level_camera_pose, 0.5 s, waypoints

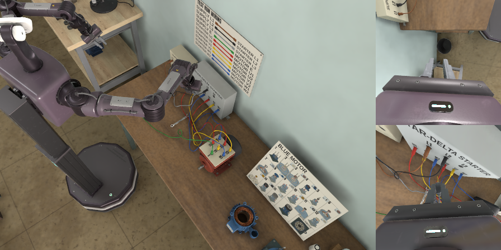R 39 1306 941, 28 94 18, 90 -20 -38, 11. L -505 1233 1232, 38 92 13, -77 39 -51, 23. Base. Camera 1520, 0 87 49, 100 0 0
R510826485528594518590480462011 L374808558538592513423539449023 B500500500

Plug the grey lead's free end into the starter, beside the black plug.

R522838480538588528561499421000
